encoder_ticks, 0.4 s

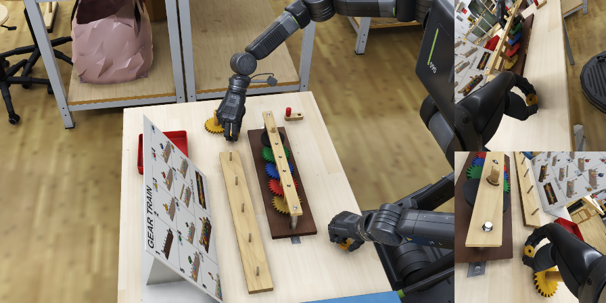R joints 80 36 -106 63 125 -37 -54, 580 -195 16, 0 0 -100, 50 87 0, 21, tips 16 30 124, 23 65 125, 6 66 125, -10 43 56, -22 42 51. L joints 88 72 -124 114 92 -22 -29, 357 261 21, -1 0 -100, -50 87 1, 20, tips 15 -30 124, 24 -64 125, 7 -66 125, -10 -43 56, -22 -42 51. Torso joints 304. Base. Camera 734 971 1084, -8 -71 -70, -99 13 -2
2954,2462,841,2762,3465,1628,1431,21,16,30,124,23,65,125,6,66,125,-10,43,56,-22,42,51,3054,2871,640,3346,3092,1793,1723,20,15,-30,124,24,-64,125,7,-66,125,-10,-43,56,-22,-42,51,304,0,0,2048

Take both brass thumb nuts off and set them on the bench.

2954,2462,840,2763,3464,1629,1432,6,16,42,121,23,62,124,6,57,122,-10,43,56,-21,41,51,3044,2866,639,3340,3091,1802,1720,5,17,-49,118,23,-55,123,6,-55,121,-10,-43,56,-21,-41,51,304,0,0,2048
